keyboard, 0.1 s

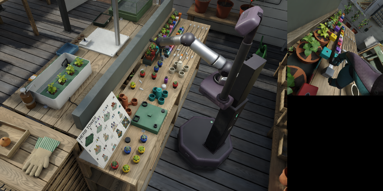R 213 1381 1728, 0 100 0, 51 0 86, 49, tips 15 15 124, 24 79 125, 6 79 125, -10 40 67, -21 39 60. Base. Camera 1461, 2 75 66, 100 -3 0

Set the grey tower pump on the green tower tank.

-
